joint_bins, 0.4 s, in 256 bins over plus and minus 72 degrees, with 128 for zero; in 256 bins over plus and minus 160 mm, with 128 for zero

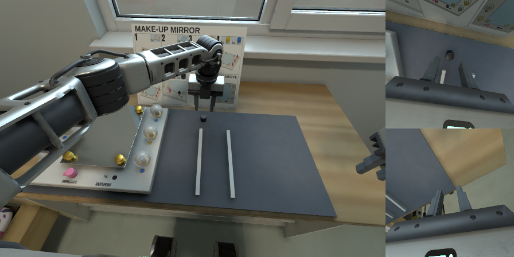R joints 96 94 -103 126 86 -85 50, 301 -384 156, 0 0 -100, -30 -95 0, 30. L joints 76 -3 -85 42 -104 84 -136, 552 -1 79, 0 0 -100, -2 -100 0, 44. Torso joints 402. Base. Head 5 52. Camera 115 6 508, 61 5 -79, 8 -100 0

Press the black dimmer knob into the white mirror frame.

128 128 128 128 128 128 128 70 122 123 126 116 126 120 122 101 128 128 128 128 128 128
